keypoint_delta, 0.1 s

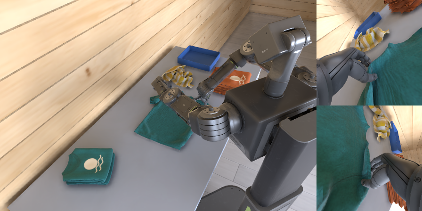R 238 955 1024, 32 95 -5, -16 11 98, 30, tips 13 18 104, 18 61 105, 3 61 105, -10 61 102, -23 63 92. L 21 959 1154, 6 99 15, -35 16 -92, 30, tips 13 -18 104, 18 -61 106, 3 -61 105, -10 -61 102, -23 -63 92. Base. Camera 981, -3 68 73, 100 5 0

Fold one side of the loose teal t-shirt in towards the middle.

R503492505498502501498501501t500500500i500501500m500500500r500500500l500500500 L503494502504499511500498503t500501500i500499500m500500500r500500500l499500501 B500500500
